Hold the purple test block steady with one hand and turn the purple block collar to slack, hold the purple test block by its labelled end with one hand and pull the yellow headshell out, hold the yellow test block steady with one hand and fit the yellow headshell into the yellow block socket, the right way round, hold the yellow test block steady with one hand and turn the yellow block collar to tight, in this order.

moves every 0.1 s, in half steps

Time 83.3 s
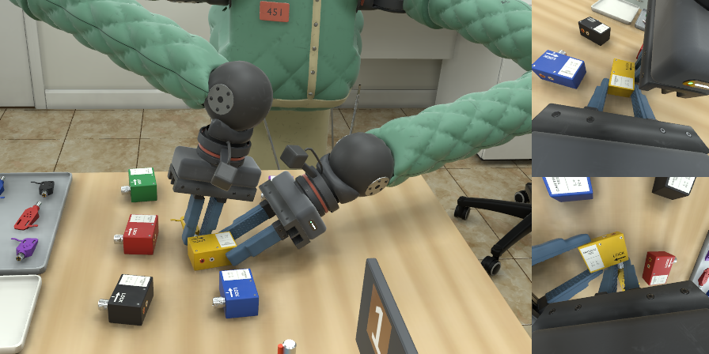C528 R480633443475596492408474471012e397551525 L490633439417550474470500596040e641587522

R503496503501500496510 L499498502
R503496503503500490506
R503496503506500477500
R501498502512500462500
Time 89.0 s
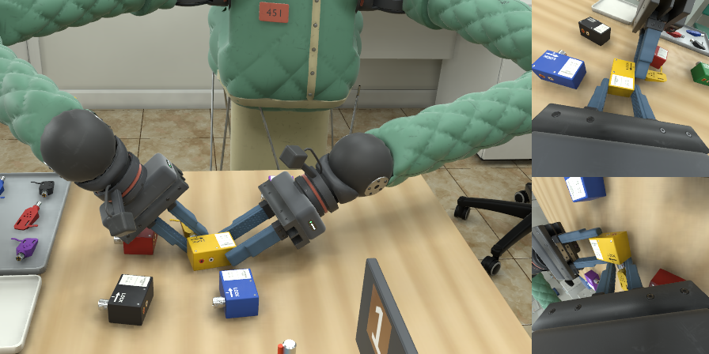C528 R481633444564574520429567477018e374584537 L490633439417550474470500595040e641587523

R502496501491500525500
R502494501486500538500
R501496502481500557500
R501496502477500573500
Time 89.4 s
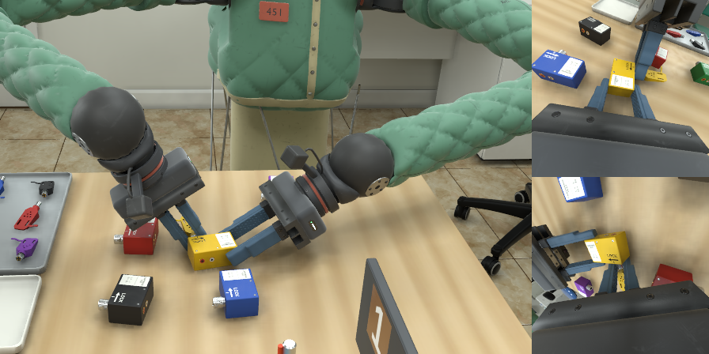C528 R481634444541590513414543473012e377572534 L490633439417550474470500595040e641587523

R502496501475500578500
R502494501476500576500
R500494500479500565500
R500492500485500550500
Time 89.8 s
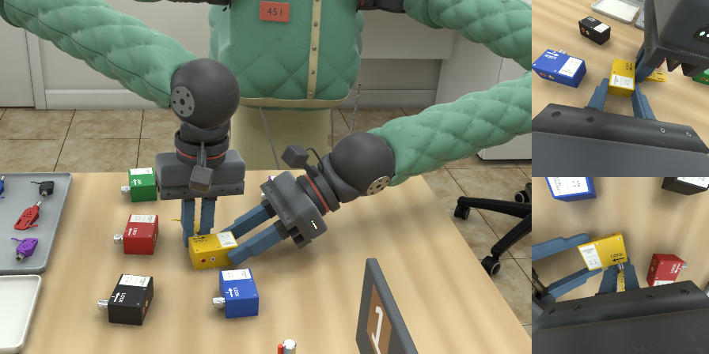C528 R480634444490599497405489470012e392554527 L491633439417550474471500596040e641587523

R502492501490500530500
R504494501494500515500
R503494503 L495498503
hold
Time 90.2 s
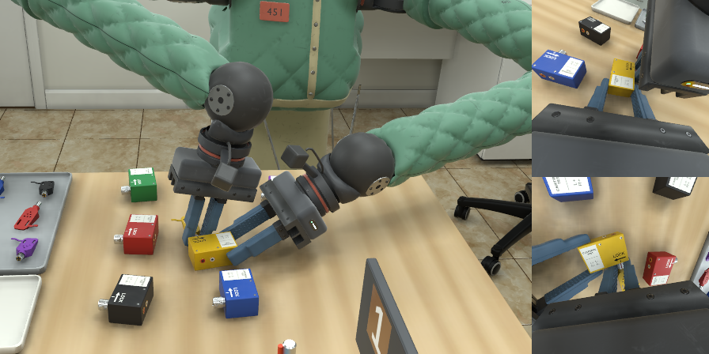C528 R480634443475596492408474471012e397550525 L491633439417550474471500596040e641587523

R503494503500500500500
hold
R506494502 L498498501
R506494502499500502500
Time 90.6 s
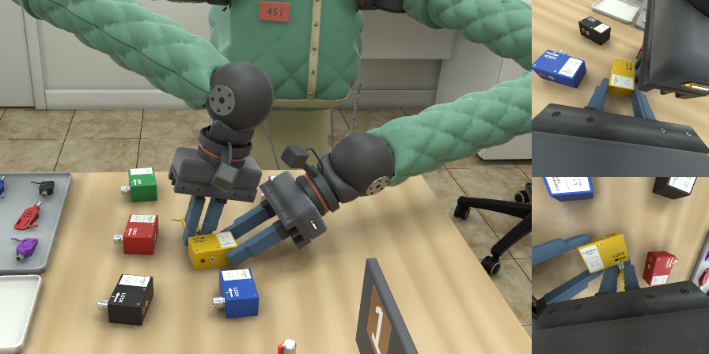C528 R480634443474596492408473471012e397550525 L491633439417550474470500596040e641587523

R506494502498500506500
R505494503498500508500
hold
R505494503498500501500
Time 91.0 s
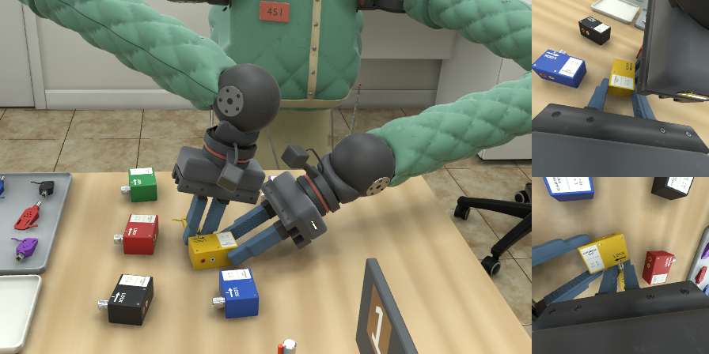C528 R480634443470595491409469471012e399549525 L491633439417550474471500596040e641587523

hold
hold
R506494502500500500510
hold
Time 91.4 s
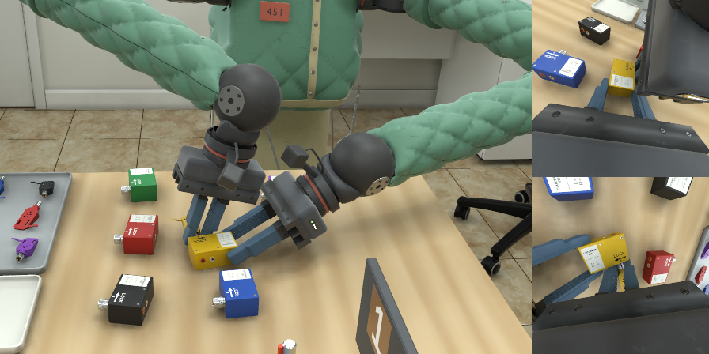C528 R480634443470595490409469472012e399549524 L491633439417550474471500596040e641587523

hold
hold
R501494502
R501490502
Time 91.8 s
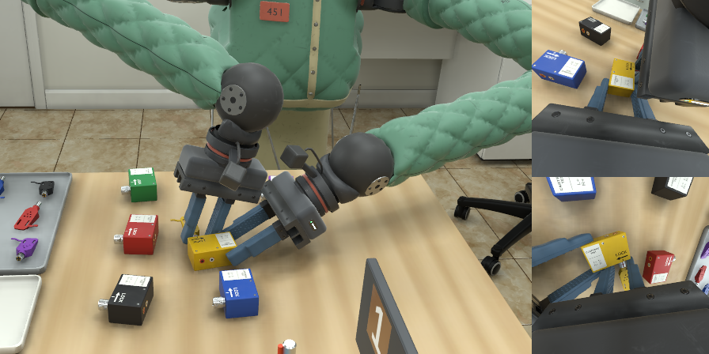C528 R480633443470595491409468472022e400549524 L490633439417550474470500595040e641587522

R503482503499500498500
R506464508497498489500
R508448510494498476500
R501444511489496462500e435514535
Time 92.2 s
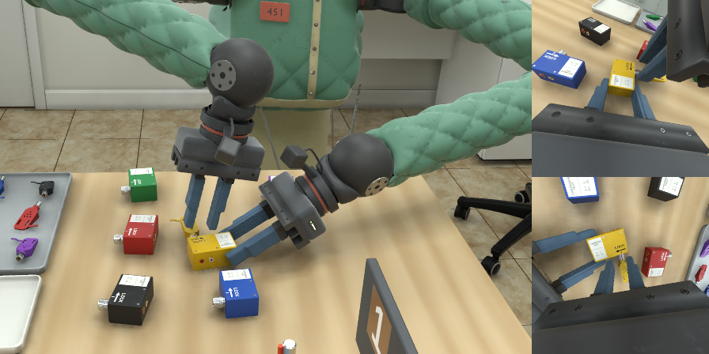C528 R482626445481597487407478471022e395547527 L490633439417549474470500595040e640587522

R497450510486496451500e416528546
R491458510485496453500e420534545
R490466508489496462500
R494476507494498476500
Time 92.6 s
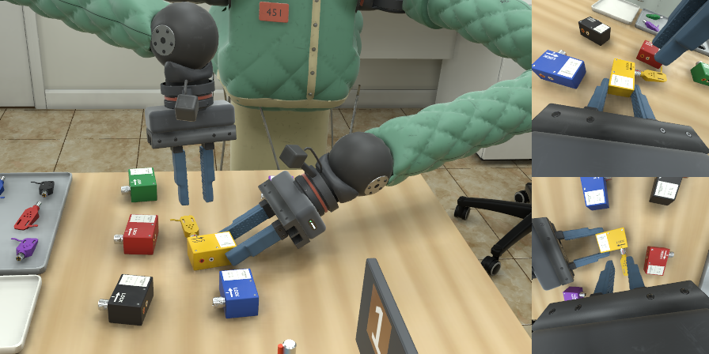C528 R480618446511597479405504469022e378551537 L490633439417550474470501595040e641587523

R497484503495500486500
hold
hold
L501496502
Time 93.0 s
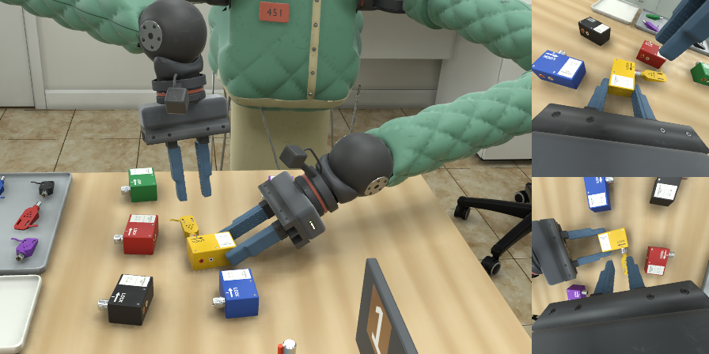C528 R480617446514596477405507470022e375553540 L490633439417550474470500595040e641587522

hold
R499496502
hold
R499496502 L501498502
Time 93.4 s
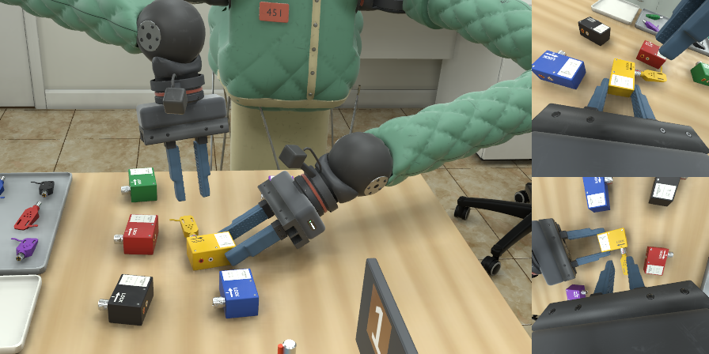C528 R479617446514596477405507470022e374553540 L490633439417550474470500595040e640587522

R499496502
hold
hold
hold
R501496502501500498540 L501496502500500500526
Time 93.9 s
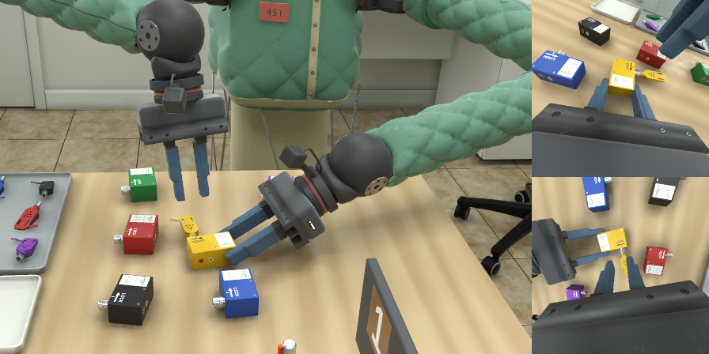C528 R479617446514596477405507469022e374553540 L490633439417549474470500595040e641587522

R501496502501500498540
R501496502500500500540
R501496502499500502540
R501496502500500500533
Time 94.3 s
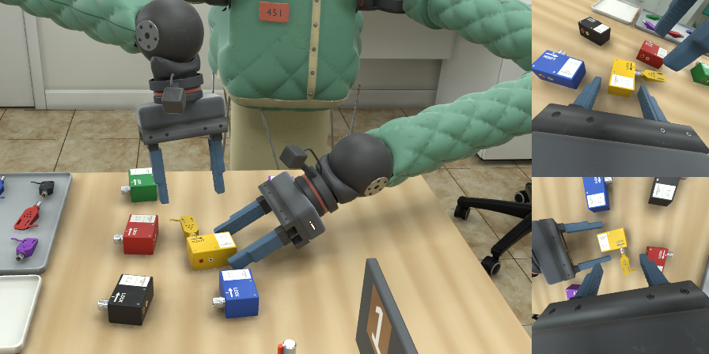C528 R479617446514596477405507469076e374553540 L490633439417549474470500595066e641587522

hold
R501498502
hold
R501496502 L503496503
R501494504498500501500 L505492503
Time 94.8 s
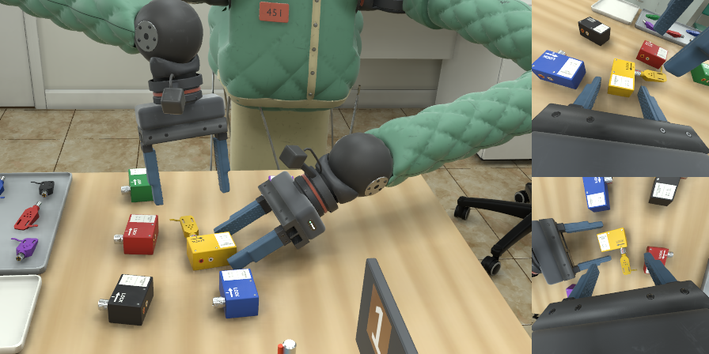C528 R479617446515596478405508469080e374553540 L490633439417550474470500595066e641587522

R499488510494500500500 L513484505
R497480520485500500500 L522472510
R493470527478500498500 L534458513
R491462533471502499500 L542444515
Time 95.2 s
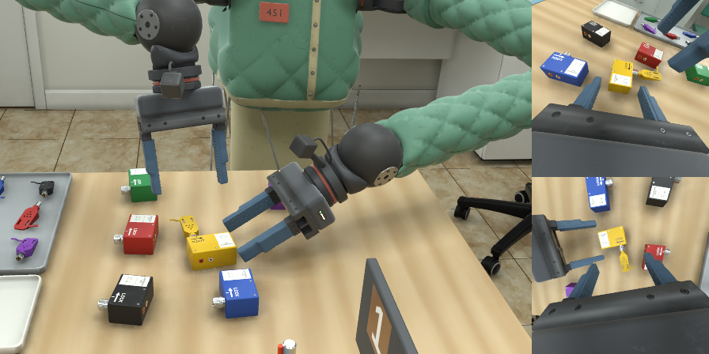C528 R478614449515594469405505469080e370552544 L494629440417549474470500595066e645585524

R490460537468502496500 L545436516e531478516
R495462536468500496500 L542434515e529478516
R494470530476500496500 L532442511e520490511
R496476522484500498500 L525456509
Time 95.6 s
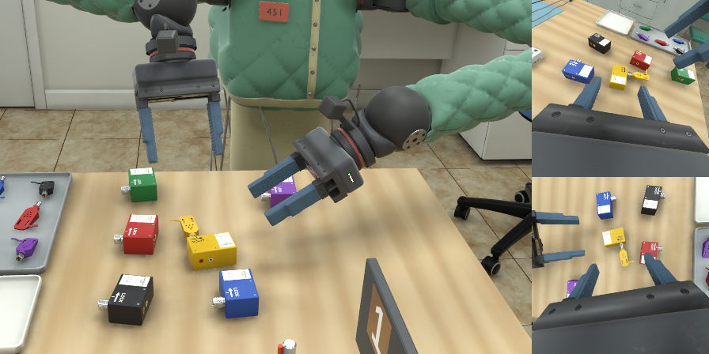C528 R476607455517586451405501469080e361551553 L501617443417549474470501595066e652578529

R498484514490500497500 L519470507
R500490508494500498500 L511480505
hold
L501494502
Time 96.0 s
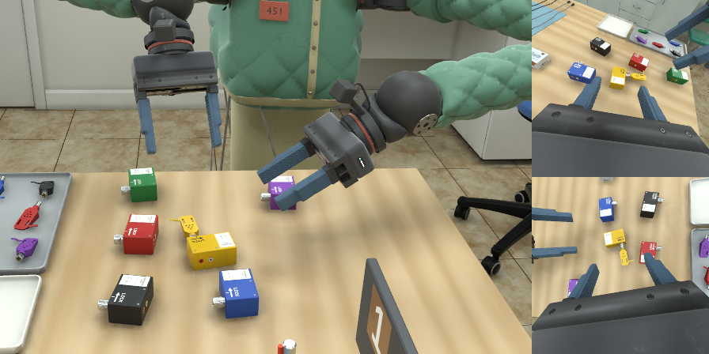C528 R476605458518582446405501469080e359552555 L504612443417550474470500595066e654577530

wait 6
R503498503
hold
hold
hold
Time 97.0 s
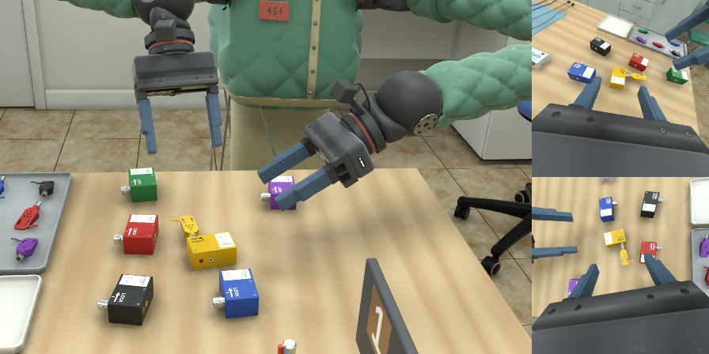C528 R476605458518582446405501469080e359552555 L505612443417550474470500595066e654577530

hold
hold
hold
hold
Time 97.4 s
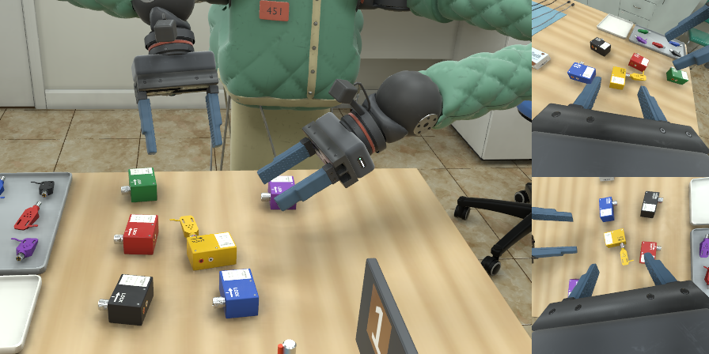C528 R476605458518582446405501469080e359552555 L505612443417550474470500595066e654577530

hold
hold
hold
hold
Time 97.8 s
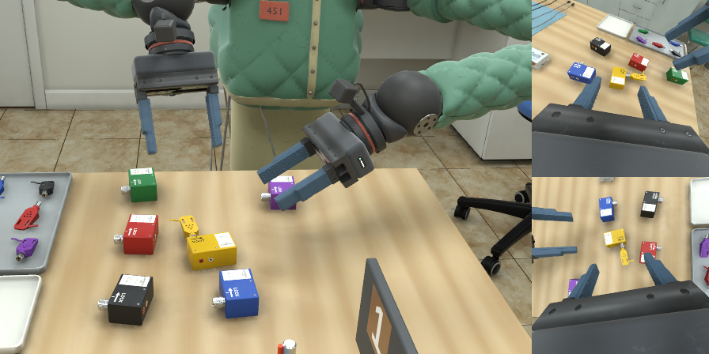C528 R476605458518582446405501469080e359552555 L505612443417550474470500595066e654577530

done
